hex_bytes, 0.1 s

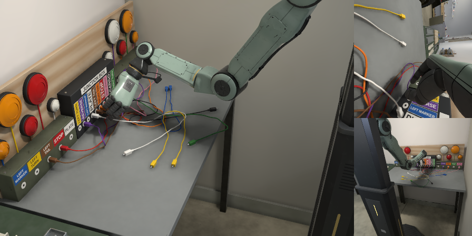R -258 793 1287, -64 76 14, -8 11 -99, 10, tips 20 35 149, 21 77 150, 8 52 87, -13 48 79. Base. Camera 880, -1 54 84, 100 1 0

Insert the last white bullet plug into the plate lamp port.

8538907D67667FE767E93800800800800800800800800800800800800800800800
